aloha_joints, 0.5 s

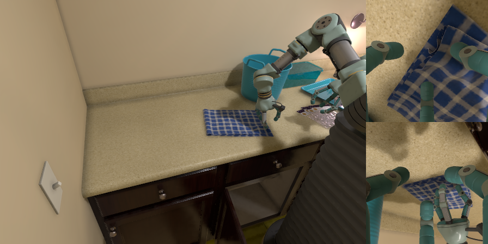R joints 96 22 -93 141 -139 92 165, 351 7 151, 27 32 -91, -37 90 21, 47, tips 0 -31 147, 27 16 147, -27 16 147. L joints 116 -21 146 112 -81 -69 -100, 433 202 47, -7 -30 -95, -72 67 -16, 60, tips 0 38 146, 33 -19 146, -33 -19 147. Torso joints 443. Camera -286 857 674, 77 -23 -59, -28 -96 1
[2.017, -0.358, 2.541, 1.952, -1.419, -1.197, -1.743, 0.42, 0.000, 0.038, 0.146, 0.033, -0.019, 0.146, -0.033, -0.019, 0.147, 1.668, 0.387, -1.618, 2.463, -2.422, 1.611, 2.876, 0.33, 0.000, -0.031, 0.147, 0.027, 0.016, 0.147, -0.027, 0.016, 0.147, 0.443]

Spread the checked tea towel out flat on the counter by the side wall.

[1.961, -0.369, 2.545, 1.824, -1.439, -1.187, -1.638, 0.44, 0.000, 0.039, 0.146, 0.034, -0.020, 0.146, -0.034, -0.019, 0.147, 1.669, 0.386, -1.618, 2.463, -2.423, 1.612, 2.876, 0.33, 0.000, -0.031, 0.146, 0.028, 0.015, 0.147, -0.028, 0.015, 0.147, 0.443]
